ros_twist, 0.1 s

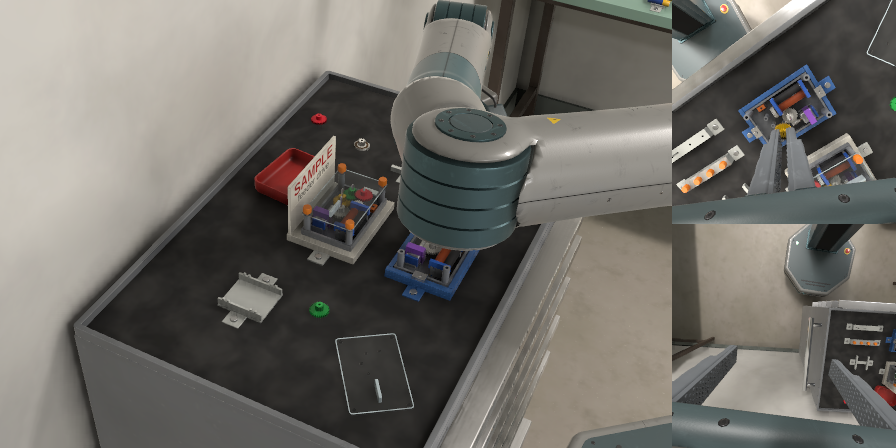R 471 -224 416, 0 0 -100, 0 100 0, 128. L 488 274 72, 0 0 -100, 35 94 0, 8. Base. Camera 121 1153 858, 38 -65 -66, -85 -53 3

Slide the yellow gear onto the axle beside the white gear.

right_twist: {linear: {x: 0.000, y: 0.000, z: 0.000}, angular: {x: 0.00, y: 0.00, z: 0.00}}
right_gripper: {position: 0.128}
left_twist: {linear: {x: -0.001, y: 0.001, z: -0.018}, angular: {x: 0.00, y: 0.00, z: 0.00}}
left_gripper: {position: 0.005}
cmd_vel: {linear: {x: 0.000, y: 0.000}, angular: {z: 0.00}}
